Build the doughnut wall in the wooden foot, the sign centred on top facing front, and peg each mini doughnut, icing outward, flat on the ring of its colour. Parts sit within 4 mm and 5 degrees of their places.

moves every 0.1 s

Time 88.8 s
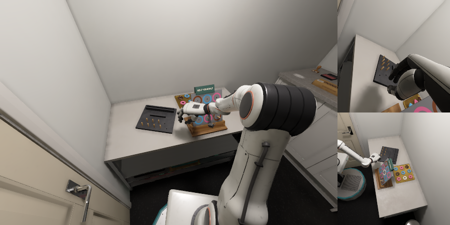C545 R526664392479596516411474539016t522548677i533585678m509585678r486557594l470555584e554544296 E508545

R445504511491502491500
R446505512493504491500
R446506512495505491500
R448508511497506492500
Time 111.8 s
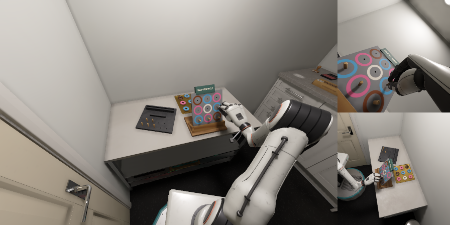C545 R597656413483549586464416541000t521558677i534577678m509575678r486559585l470557577e588564304 E508545

R500499502
R499499502
R498500502
R498501501
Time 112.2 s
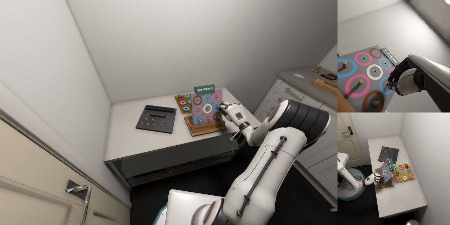C545 R597656414483549586463416541000t521558677i534577678m509575678r486559585l470557577e588565304 E508545

R499501500
hold
hold
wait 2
R499500501
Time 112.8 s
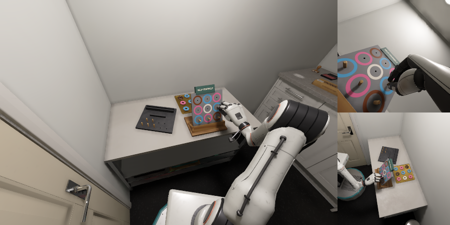C545 R597657415483549586463416541000t521558677i534577678m509575678r486559585l470557577e588565305 E508545

R499501502500499500500
R499502503500498501500
R500501503
R500500502
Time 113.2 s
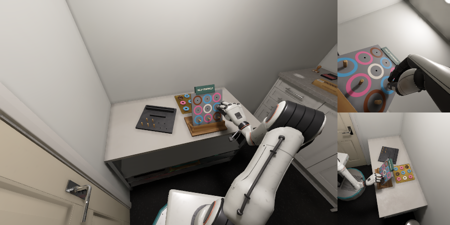C545 R597658416481549585464416540000t521558677i534577678m509575678r486559585l470557577e589567306 E508545

hold
hold
hold
hold
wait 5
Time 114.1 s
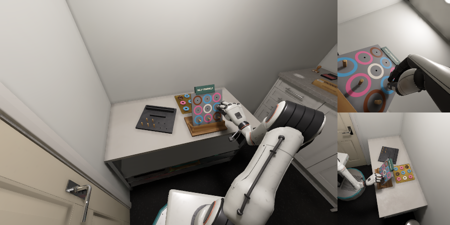C545 R597658416481549585464416540000t521558677i534577678m509575678r486559585l470557577e589567306 E508545

hold
hold
hold
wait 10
Rt500501499i500500499m500501500r500500502l500500501
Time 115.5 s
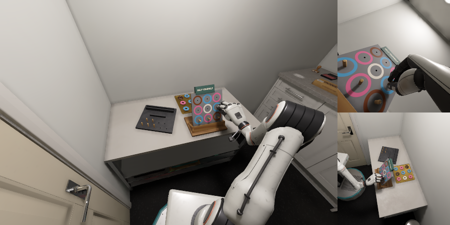C545 R597658416481549585464416540000t521558677i534577678m509575678r486559585l470557577e589567306 E508545

Rt500495500i500504500m500506500r500498504l500500504
Rt500491500i500507500m500509500r500497505l500500505
Rt500491500i500507500m500509500r500498505
Ri500504500m500505500r500500503l500500502
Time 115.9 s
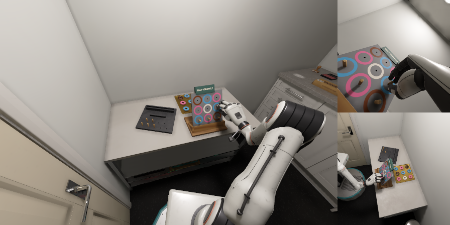C545 R597658416481549585464416540015t521549677i534585678m509585678r486556591l469557582e589567306 E508545

Rm500501500r500501502l500499502
Rr500501502
R500498497l501499501
R502492488
R503485476499500501500
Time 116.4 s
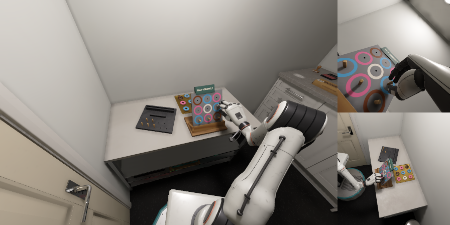C545 R597657414481549585464416540016t521548676i534585678m509585678r486557594l470556584e589565305 E508545

R494482470494501503500
R482483470489502506500
R469489479485503508500
R461495487483503508500
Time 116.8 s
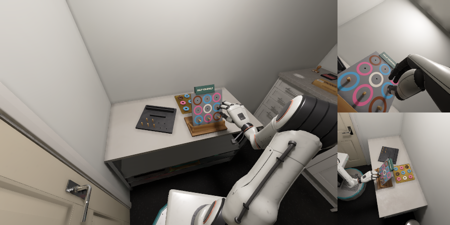C545 R591651403480559578472420553016t521548676i534585678m509585678r486557594l470556584e581552295 E508545

R456498490483503507500
R454497489482503506500
R450497488482503505500
R447498488482504504500
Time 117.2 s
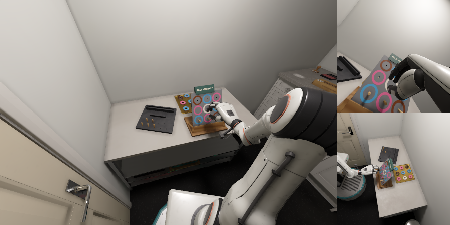C545 R571651398477575561482435574016t521548676i534585678m509585678r486557594l470556584e565541285 E508545

R446499488483503503500
R445498488484502501500
R446498489485502500500
R444499490485502499500
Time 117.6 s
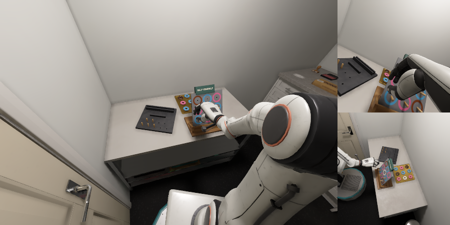C545 R547652392477588542487454588016t521548676i534585678m509585678r486557594l470556584e550535271 E508545

R445502495486502499500
R445504501487502498500
R445508508487502497500
R446511512487503496500
